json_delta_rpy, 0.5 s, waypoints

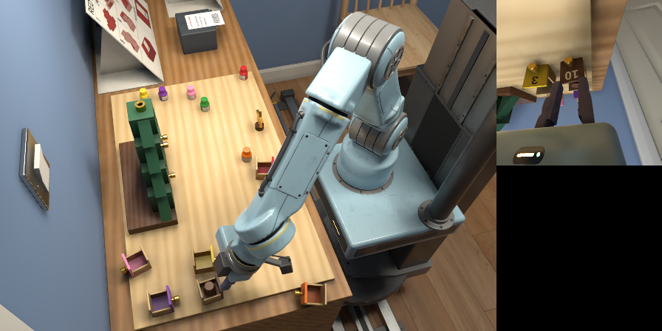R 509 285 871, 38 2 -92, -5 100 -1, 26. Camera 552 617 1678, -16 -59 -79, -97 25 0

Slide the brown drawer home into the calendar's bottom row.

{"arm": {"position": {"x": -12.7, "y": -0.9, "z": -6.0}, "rotation": {"roll": 0.6, "pitch": -5.4, "yaw": -1.0}}}
